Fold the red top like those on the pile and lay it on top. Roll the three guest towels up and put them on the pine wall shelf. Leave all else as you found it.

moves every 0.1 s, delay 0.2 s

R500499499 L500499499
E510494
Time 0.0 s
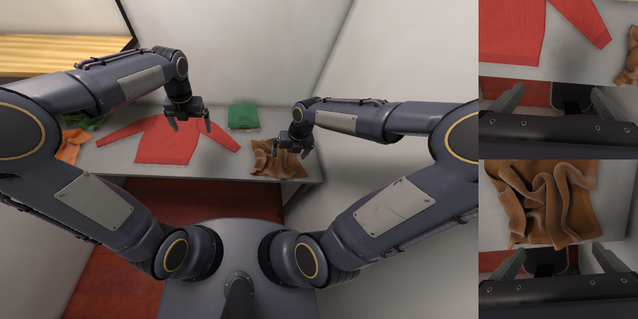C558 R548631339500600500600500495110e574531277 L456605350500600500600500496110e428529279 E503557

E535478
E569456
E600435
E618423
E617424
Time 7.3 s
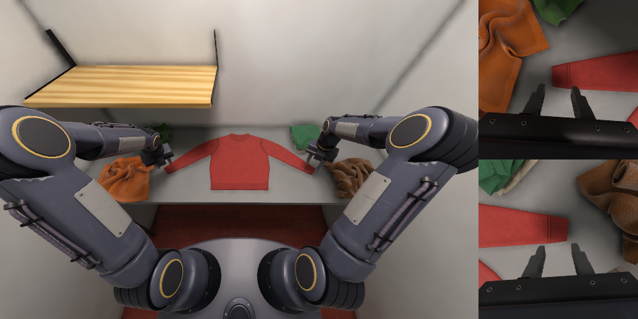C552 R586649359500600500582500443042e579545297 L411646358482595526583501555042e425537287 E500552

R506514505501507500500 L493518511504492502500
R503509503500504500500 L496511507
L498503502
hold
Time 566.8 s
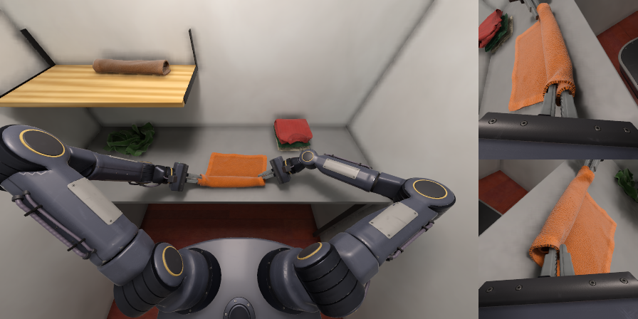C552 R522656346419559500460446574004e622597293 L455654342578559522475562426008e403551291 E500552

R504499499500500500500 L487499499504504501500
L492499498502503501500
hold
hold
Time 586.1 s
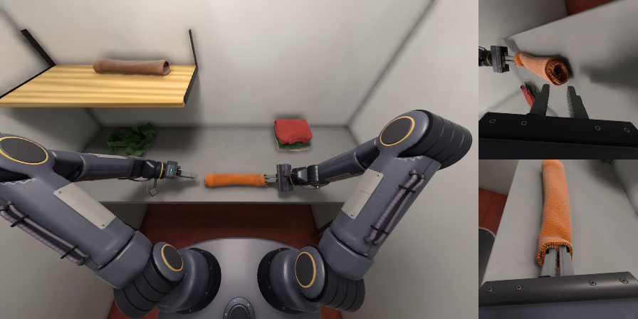C552 R526656344424559528498455589004e582549301 L450647343581556516447559561033e398551286 E500552

L502494499543533508504e490506493
L502493498544534508500e490506492
L503493498544534508504e491505494
L503493499545535508500
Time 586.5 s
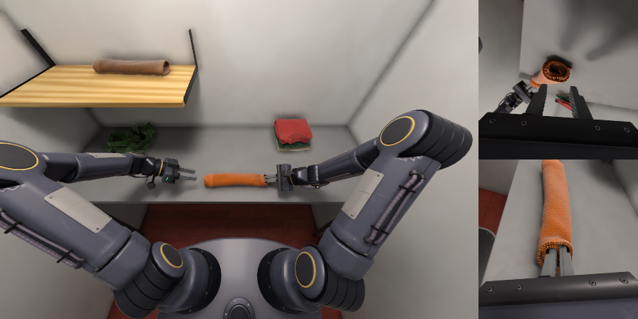C552 R526656344424559528498455589004e582549300 L451644343581557512483504598041e395552284 E500552

L503494499545535507504
L504495499545535507500
L504495498544534507504
L505495498543533507500
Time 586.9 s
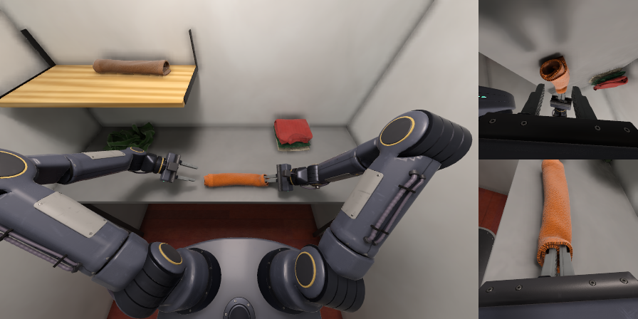C552 R526656344424559528498455589004e582549301 L452642342581558509526451583045e392555281 E500552

L505495498543534507504
L505496499542534506500e489510495
L505497499540532506504e489511495
L505498498537530506500e490509495
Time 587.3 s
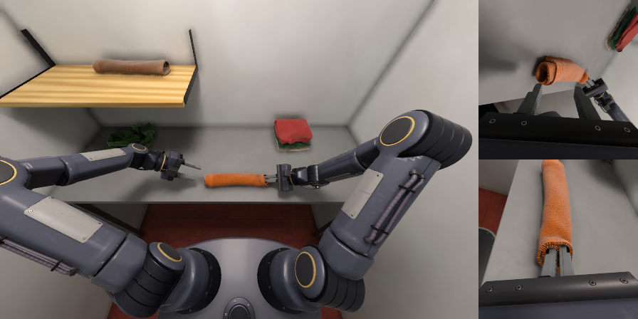C552 R526656344424559528498455589004e582549301 L454641342579561507559422521053e388557279 E500552

L507498497536529507505
L509499497537529510500
L511500497539530513505
L514501496539531519500
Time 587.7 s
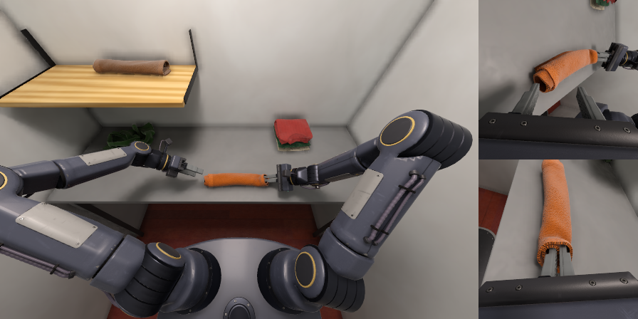C552 R526656344424559528498455589004e582549301 L457640342574567508560440448066e385559277 E500552

L518502496540532523505
L521502496540531528500
L521503495536528529505
L520503495529524529500e542466504
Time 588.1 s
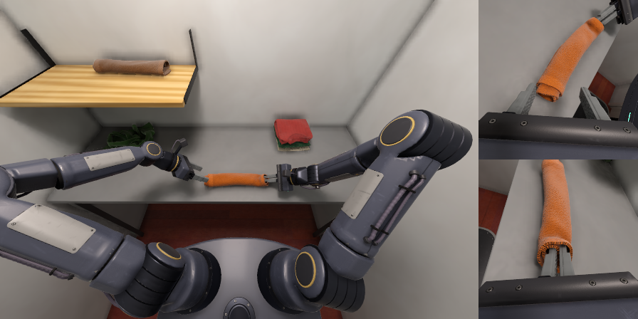C552 R526656344424559528498455589004e582549301 L464642340554581521537500407076e392552276 E500552

L516503496521518525500e539474506
L514504497517514522506e537479509
L513505497513510519500e537483511
L512507500508505515500
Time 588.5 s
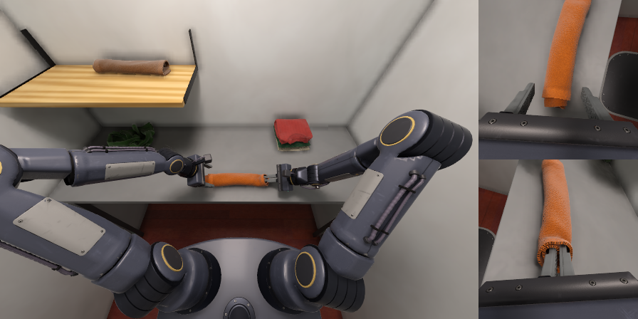C552 R526656344424559528498455589004e582549301 L470643339534588534509533406082e408540278 E500552

L508511503504500511500
L506516506502498508500
L505521509500497506500
L504522511500498505500
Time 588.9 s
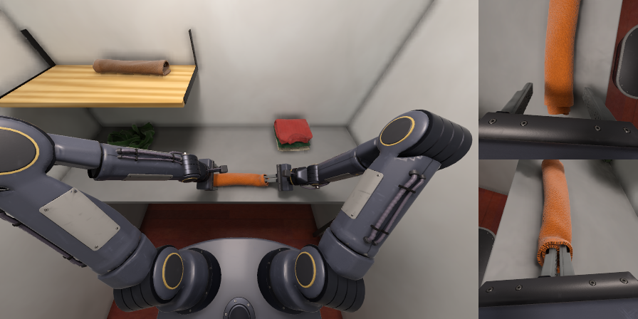C552 R526656344424559528498455589004e582549301 L474648340520590540500541409082e418538286 E500552

L503520509500498503500
L502514506500499502488
L501509503
L500506502500500500475
